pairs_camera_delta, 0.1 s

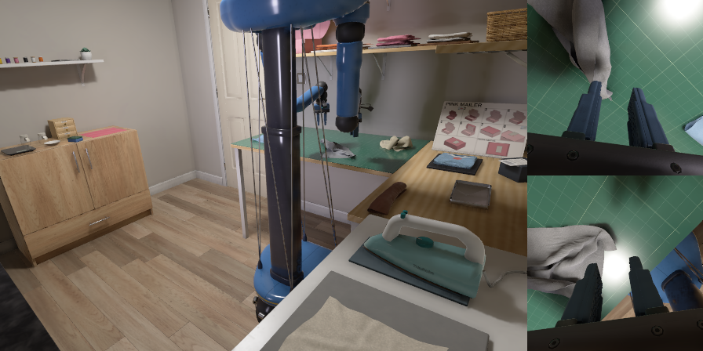R 498 -230 1716, 12 90 42, 14 40 -90, 32. L 372 -335 1990, 9 90 42, -99 3 16, 32. Base. Camera 1380, -6 -93 -36

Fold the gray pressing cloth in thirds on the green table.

R: position x=+2 y=+3 z=+1 rotation rx=+0.6 ry=+5.0 rz=+2.3 | L: position x=-1 y=+8 z=-15 rotation rx=+0.8 ry=+8.2 rz=+3.6 | base forward=+0 left=+0 turn_left=+0.0
